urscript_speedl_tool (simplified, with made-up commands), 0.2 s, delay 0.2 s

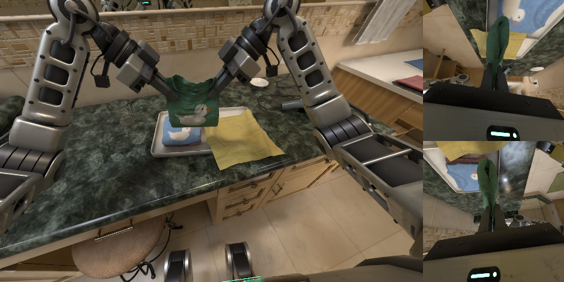R 1 201 358, -63 77 -8, 24 9 -97, 8. L -97 201 346, 62 78 10, -5 -9 99, 7. Base. Head -6 48. Camera 432, 0 74 67, 100 0 0

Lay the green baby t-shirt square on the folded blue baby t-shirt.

right: speedl(in_tool([-0.032, 0.008, 0.105, -0.17, -0.06, 0.21]), a=5)
right: rq_move(238)
left: speedl(in_tool([0.113, -0.031, -0.013, 0.23, -0.02, -0.12]), a=5)
left: rq_move(241)
set_base([0.000, 0.000, 0.00])
set_head([0.00, 0.00])
